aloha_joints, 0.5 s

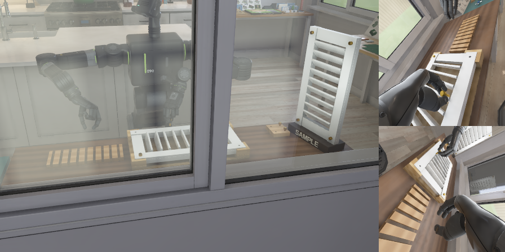R joints 68 85 -63 105 112 -54 -74, 457 -382 941, 41 -10 -91, 23 97 0, 23, tips 15 28 125, 24 65 125, 6 66 126, -10 40 66, -22 39 59. L joints 88 32 -92 126 52 -66 58, 382 -5 894, 0 0 -100, -73 68 0, 9, tips 15 -35 125, 23 -59 125, 6 -59 125, -10 -43 56, -22 -42 51. Torso joints 255. Base. Camera 1936 -357 1653, -86 25 -45, 27 96 1
[1.534, 0.565, -1.611, 2.200, 0.905, -1.160, 1.011, 0.09, 0.015, -0.035, 0.125, 0.023, -0.059, 0.125, 0.006, -0.059, 0.125, -0.010, -0.043, 0.056, -0.022, -0.042, 0.051, 1.181, 1.491, -1.102, 1.839, 1.954, -0.935, -1.288, 0.24, 0.015, 0.028, 0.125, 0.024, 0.065, 0.125, 0.006, 0.066, 0.126, -0.010, 0.040, 0.066, -0.022, 0.039, 0.059, 0.255, 0.000, 0.000, 0.000]

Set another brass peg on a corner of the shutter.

[1.526, 0.158, -1.606, 1.980, 0.856, -1.275, 1.167, 0.00, 0.016, -0.044, 0.121, 0.022, -0.054, 0.123, 0.006, -0.054, 0.123, -0.011, -0.042, 0.056, -0.021, -0.041, 0.052, 1.183, 1.491, -1.101, 1.842, 1.952, -0.936, -1.285, 0.24, 0.014, 0.027, 0.125, 0.024, 0.066, 0.125, 0.006, 0.066, 0.126, -0.010, 0.040, 0.066, -0.021, 0.039, 0.059, 0.255, 0.000, 0.000, 0.000]
